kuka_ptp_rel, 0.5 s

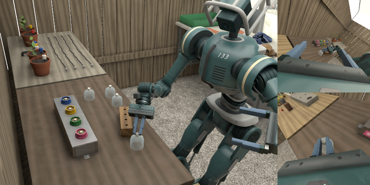R joints 28 9 -36 103 -144 65 -9, 513 54 103, 49 67 -57, 80 -60 -1, 14. L joints -9 53 55 103 -51 82 -28, 368 434 359, 63 -78 -7, -72 -61 32, 110. Torso joints 398. Base. Camera 925 881 825, -39 -78 -50, -90 42 4

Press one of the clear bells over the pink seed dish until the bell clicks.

R: PTP_REL {A1 11.55, A2 -1.28, A3 5.83, A4 -11.87, A5 -1.92, A6 1.29, A7 3.83}
R: GRIP(7.7)
